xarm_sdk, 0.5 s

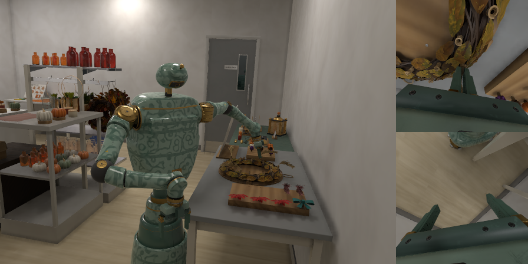R 433 -196 28, 0 0 -100, 0 100 0, 110. L 20 803 78, 17 20 -96, -75 66 1, 6. Base. Camera 1323 -789 683, -77 60 -22, 61 79 4
right.set_servo_cartesian([433.4, -195.6, 28.5, 180.0, 0.1, -179.9])
right.set_gripper_position(850)
left.set_servo_cartesian([19.7, 803.4, 77.8, 179.6, 15.3, -131.2])
left.set_gripper_position(47)
base.move(0.0, 0.0, 0.0)

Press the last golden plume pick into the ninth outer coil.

right.set_servo_cartesian([433.6, -193.9, 28.7, 180.1, 0.1, -179.9])
left.set_servo_cartesian([20.1, 804.6, 76.5, 179.7, 14.8, -131.3])
left.set_gripper_position(40)
base.move(-0.1, 0.1, 0.0)
